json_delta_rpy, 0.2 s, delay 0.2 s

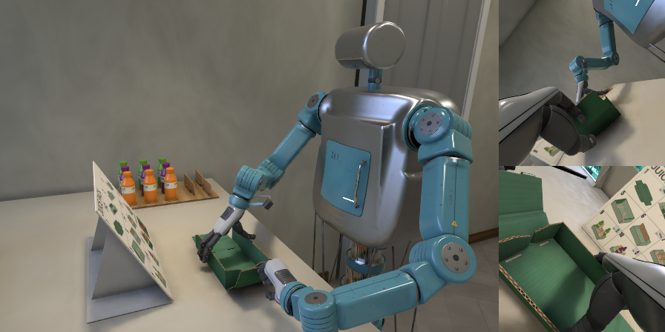R 460 -65 881, -15 -3 -99, 98 16 -15, 96, tips 15 -37 105, 21 130 107, 4 130 108. L 450 156 907, 5 -68 -73, -5 73 -68, 15, tips 15 -25 124, 15 -68 125, 6 -43 75. Base. Camera 787 809 1408, -39 -88 -27, -92 40 2

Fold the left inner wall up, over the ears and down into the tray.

{"left": {"position": {"x": 1.5, "y": -25.9, "z": 10.8}}}
